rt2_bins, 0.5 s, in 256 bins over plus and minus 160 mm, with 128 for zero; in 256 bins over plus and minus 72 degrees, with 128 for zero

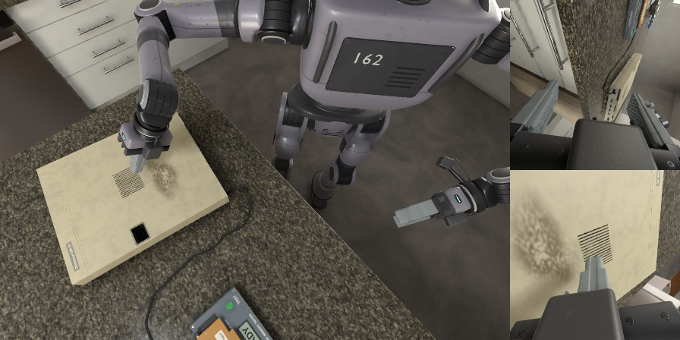R 374 -550 1034, 33 -45 -83, 51 -66 56, 0. L 434 86 1010, 30 -83 -47, 17 -44 88, 94. Camera 620 -256 1598, -42 -2 -91, -9 100 3

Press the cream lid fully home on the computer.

0 132 134 129 131 129 128 255 128 128 128 128 128 128 0
